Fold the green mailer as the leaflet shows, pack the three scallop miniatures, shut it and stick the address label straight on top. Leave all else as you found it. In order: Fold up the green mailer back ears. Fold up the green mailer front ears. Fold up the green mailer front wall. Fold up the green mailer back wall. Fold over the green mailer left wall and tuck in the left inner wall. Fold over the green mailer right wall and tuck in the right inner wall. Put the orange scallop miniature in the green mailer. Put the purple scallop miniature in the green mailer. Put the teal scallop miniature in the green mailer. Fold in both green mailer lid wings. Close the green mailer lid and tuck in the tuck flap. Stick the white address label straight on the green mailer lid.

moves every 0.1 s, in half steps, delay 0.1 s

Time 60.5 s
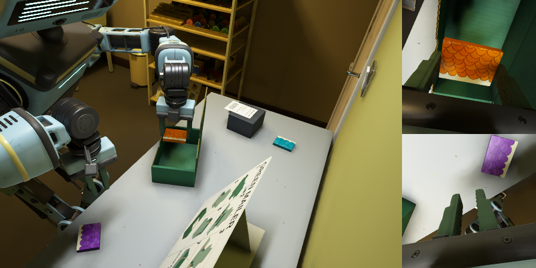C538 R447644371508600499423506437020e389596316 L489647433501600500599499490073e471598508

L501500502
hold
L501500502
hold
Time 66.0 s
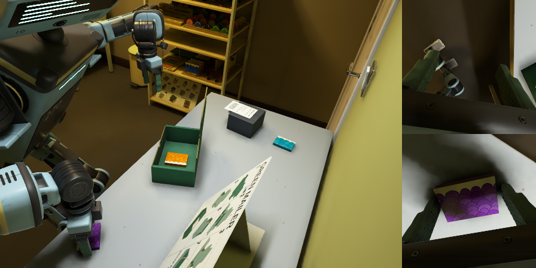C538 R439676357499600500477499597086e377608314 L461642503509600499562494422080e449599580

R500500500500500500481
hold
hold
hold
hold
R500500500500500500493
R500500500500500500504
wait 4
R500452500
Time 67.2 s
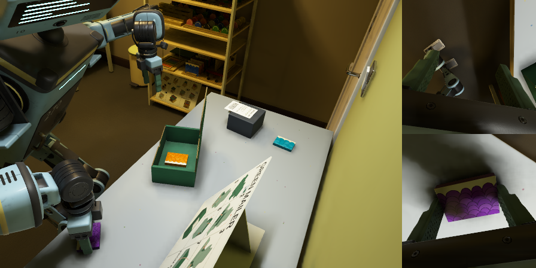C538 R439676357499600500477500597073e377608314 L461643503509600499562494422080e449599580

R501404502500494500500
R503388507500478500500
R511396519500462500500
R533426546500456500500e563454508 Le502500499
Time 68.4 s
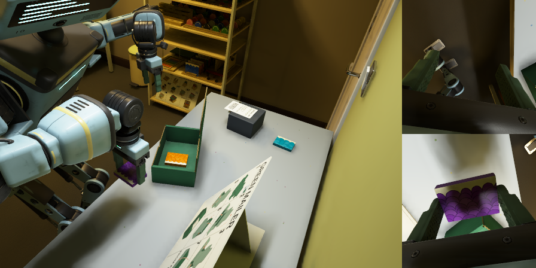C538 R464649392499600500416499555073e418589329 L461642503509600499562494422080e449600580

R565500591499454498500
R565500591502454499500
R567500590502458499500
R567500590502474499500e563500592
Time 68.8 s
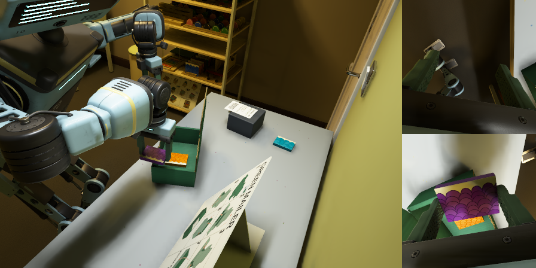C538 R478649412499600500403499523073e437587347 L461642503509600499563494422080e449600580

R560498585500488500500
R537500551
R514500516501500497500
hold
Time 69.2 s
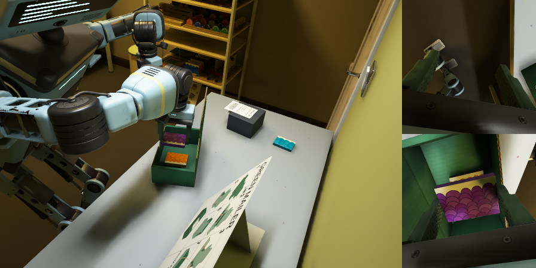C538 R489649429498600500400498510073e448588364 L461643504509600499563494422080e449600580

hold
hold
hold
R498526477
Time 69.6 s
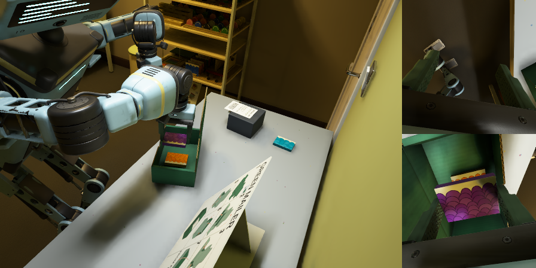C538 R490649429500600501401500510073e447588364 L461643503509600499562494422080e449600580

R498552457
R498566454500498500500
R501568464
R500574480
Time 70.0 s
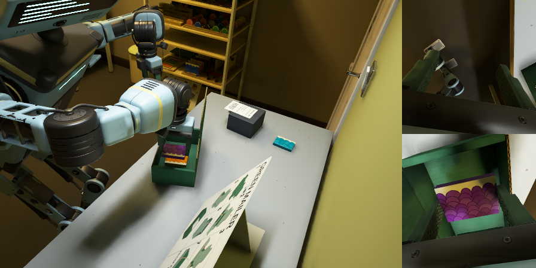C538 R489658422500600501400500510073e446592358 L461642503509600499562494422080e449600580

R499572494500498500500e504528498
R500556500e508524507
R501536502e504518503
R500518500
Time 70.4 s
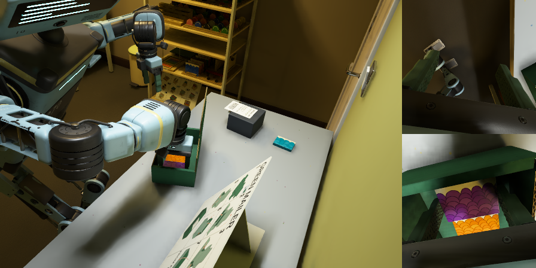C538 R489673419499600500400499508073e446599357 L461643503509600499562494422080e449600580

R500506500500500500510
R500502500500500500507
R500500500
hold
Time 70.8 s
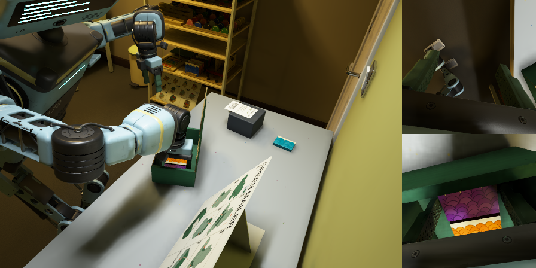C538 R489675419500600500400500508080e447601357 L461643503509600499562494422080e449600580

hold
hold
R500486500 L492456502
R500468500 L481412502
R499440498 L476396500e495444494
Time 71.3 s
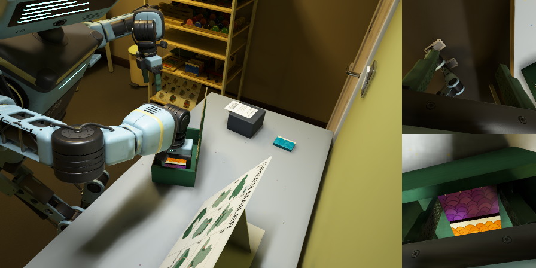C538 R489674419500600501400500508080e446600357 L461639504509600499563494422080e449598580

R497418499 L478404501e494446492
R492404493498492501500 L487442501
R484404479497484499500 L496480500
R463432453496472497500
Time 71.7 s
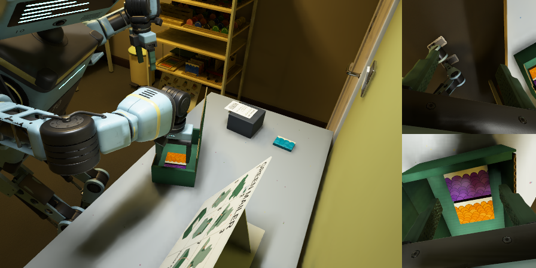C538 R488658419500600500400500506080e444592356 L456620504510600499562493422080e448588578

R440464429496462497500e439478427
R429486414496458497500
R427492415498458496500
R427492415498456496500
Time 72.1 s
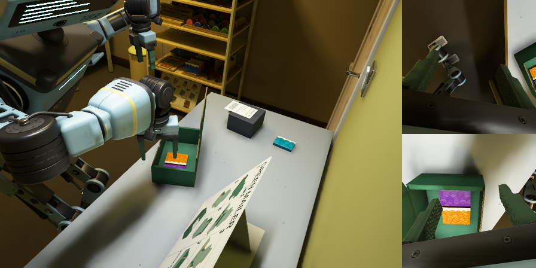C538 R477648405503600498402502481080e432587342 L456620504509600499562494422080e448588578

R429494414496456497500
R428494412496458497500e398520433
R426494413498460496500e384522437
R427494415499468498500
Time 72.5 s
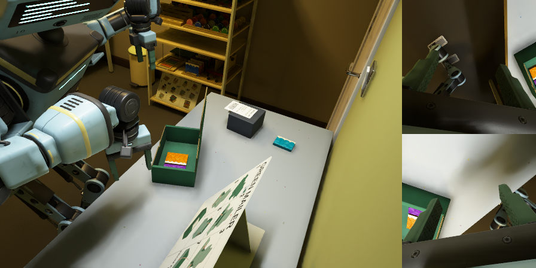C538 R462646386507600499414505450080e412591325 L456620504509600499562494422080e448588578

R432494421499478498500
R457496451
R485498483498498501500
hold
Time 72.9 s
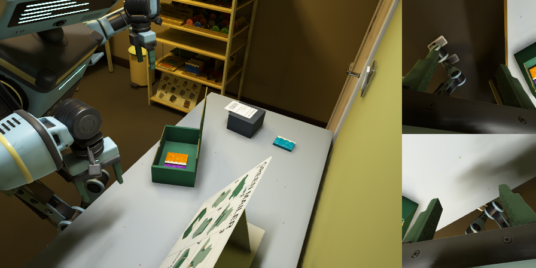C538 R449644370509600500424507436080e389598316 L456620504509600499562494422080e448588578

hold
L500500500
hold
B502500496
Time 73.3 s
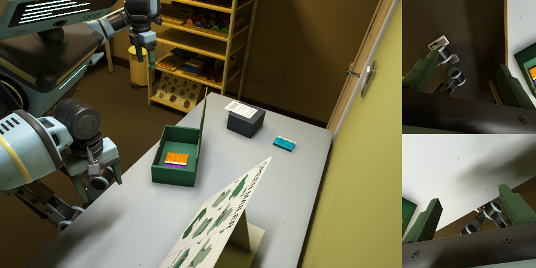C538 R449644370508600499424506436080e390598316 L456620504509600499562494422080e448588578

B507501485
B515503469
B523504454
B529505443
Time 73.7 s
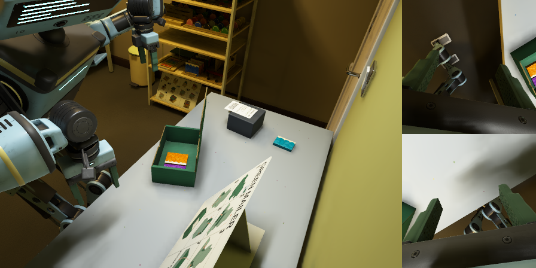C538 R447644366509600499421506439080e386598315 L461620500510600499559494419080e456588574

B533505435
B534505431
B534504431
B531504437
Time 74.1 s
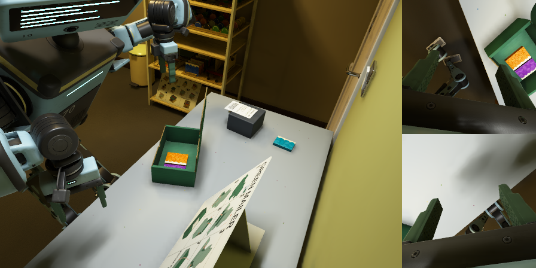C538 R442644352508600497411506455080e372598313 L480620480509600497542494410080e490588554

B527504447
B520504458
B513502473
B505501489
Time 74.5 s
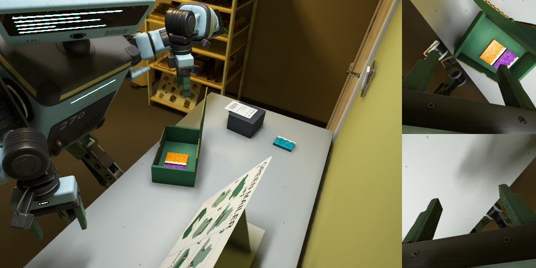C538 R435645340507600496405506471080e359598313 L494620460508600496527494404080e516588532

hold
hold
hold
hold
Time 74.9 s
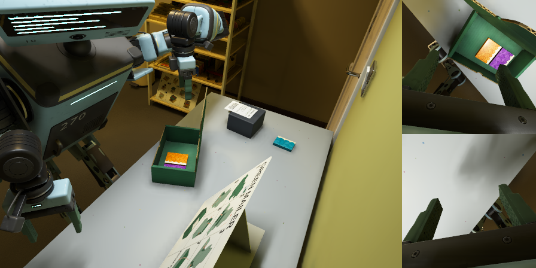C538 R433644339507600496404506473080e357598314 L495620458508600496525494403080e518588529

hold
hold
R500500500
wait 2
L499494549
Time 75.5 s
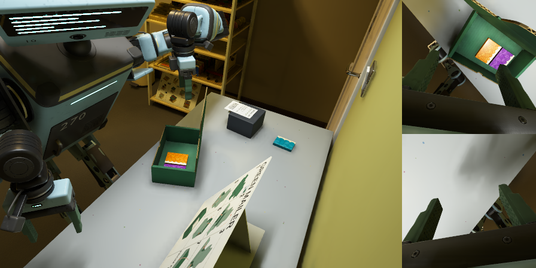C538 R433644339507600496404506473080e357598314 L495620458508600496525494403080e518588529

L498486600
L505484619
L519486606
L559490561
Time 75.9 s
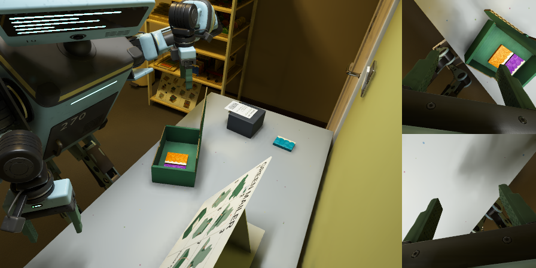C538 R433644339507600496404506473080e357598314 L495618475508600495525493403080e511592546

L596496512e490514516
L614500484e511504486
L617500472
L617500467
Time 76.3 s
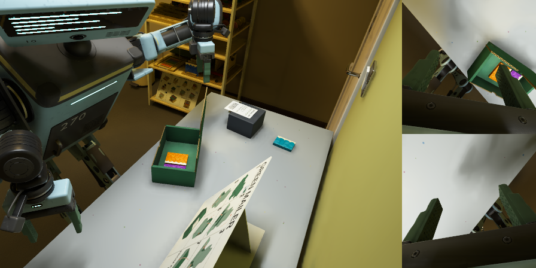C538 R433645339507600496404506473080e357598314 L512616481508600495525494403080e507596553

L616502465e531498452
L616504465502492499500e527482450
L616502465502482499520e526476446
L616500465502472499500e526472437
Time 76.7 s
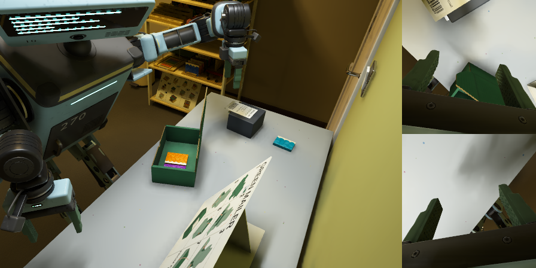C538 R433644339507600496404506473080e357598314 L537616474507600496527494404080e513595543

L616500465500468500500e526472428
L616500465501466502500e524480420
L613502467503466501500e525482407
L597504472502470499500
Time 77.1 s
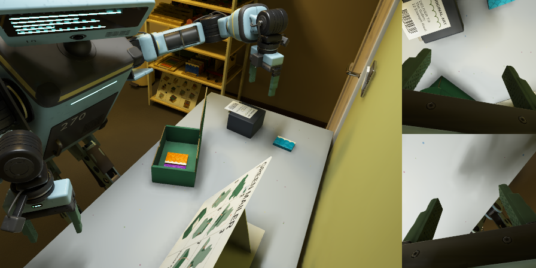C538 R433644339507600496404506473080e357598314 L562616467505600498548496412100e519590528

L584502476502474499500
L576504478500476500500
L568536479500474500500
L559574484500468500500
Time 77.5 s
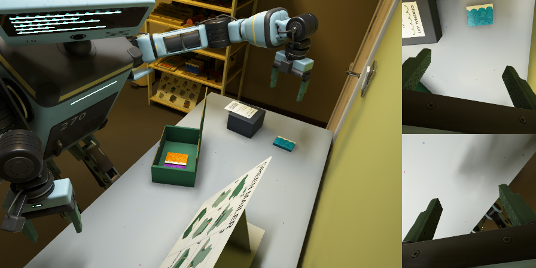C538 R433644339507600496404506473080e357598314 L581617461503600499565497424100e522587508

L538602491503466501500
L514614496501466502500
L502620499499464503500
L500614500498466501500
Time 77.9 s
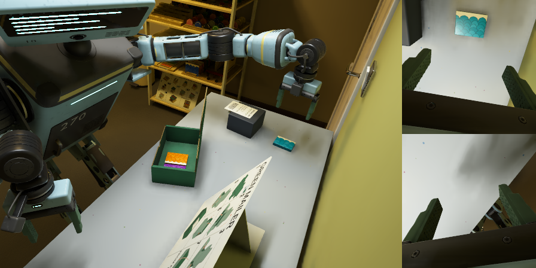C538 R433645339507600496404506473080e357598314 L589637459501600501581499442100e524596500

L500578500500478500500
L500530500
L500502500500498500500
hold
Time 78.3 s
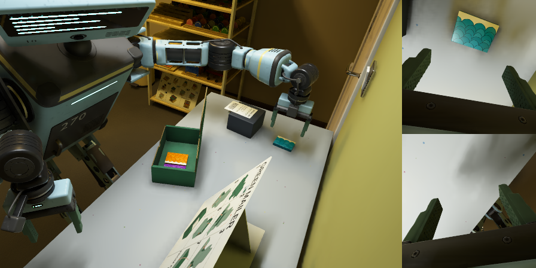C538 R433644339507600496404506473080e357598314 L589653459500600500590500456100e525604503

L500502500500500500492
L510524511500506500500
L518550525500514500500
L518570525500516500500
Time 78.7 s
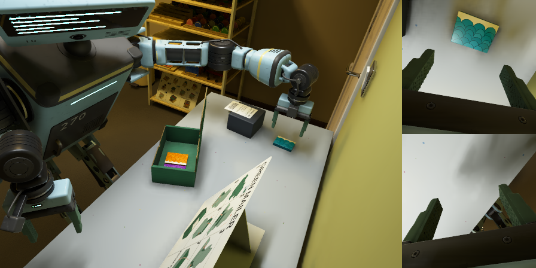C538 R433644339507600496404506473080e357598314 L589655460500600500589500455092e525605503

L513574518500512500494
L506562508
L503542501
L500524500
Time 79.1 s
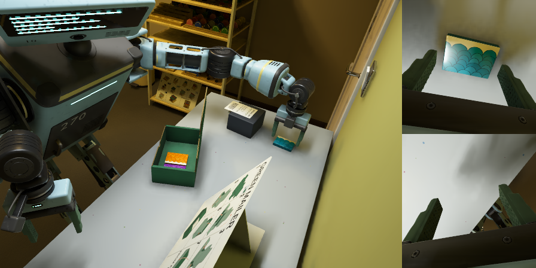C538 R433644339507600496404506473080e357598314 L592670464500600500585500448086e525612502

L500510500
hold
L500500500500500500481
hold
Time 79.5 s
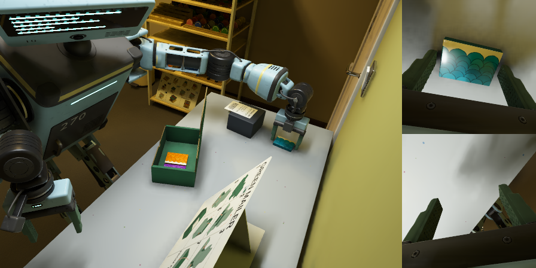C538 R433644339507600496404506473080e357598314 L592673464500600500585500448086e525613502

hold
hold
hold
L500500500500500500493
L500500500500500500504
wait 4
L500462500
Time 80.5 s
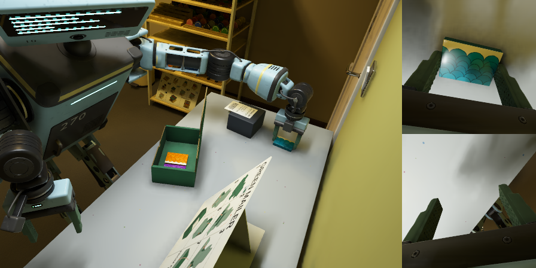C538 R433644339507600496404506473080e357598314 L592673464500600500585500448073e525613502

L499422498
L500404500
L500406500
L502408499
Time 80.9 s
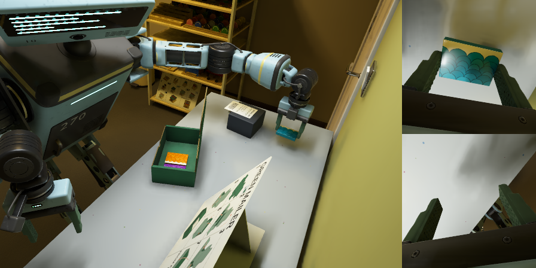C538 R433644339507600496404506473080e357598314 L592657464500600500585500448073e525607502

L501414497
L500448500
L500482500
hold
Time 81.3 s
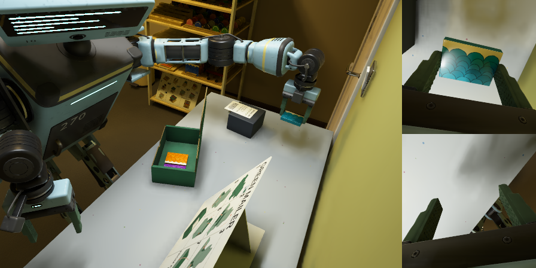C538 R433644339507600496404506473080e357598314 L592643464500600500585500448073e525599500

hold
B499500501
L500500500498500501500 B496498508
B489494522
B481489537
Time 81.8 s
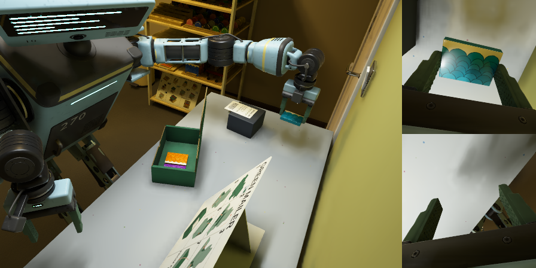C538 R434645339507600496404506472080e358598313 L592643465500600500586500448073e524599500

B473485551
B468481561
B465479568
L499500498 B464478570
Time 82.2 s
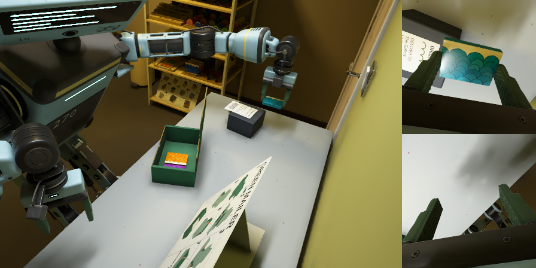C538 R438644347508600497409506458080e367598310 L576643494500600499592500461073e504599519

B465479569
B467480565
B471483557
B477487545
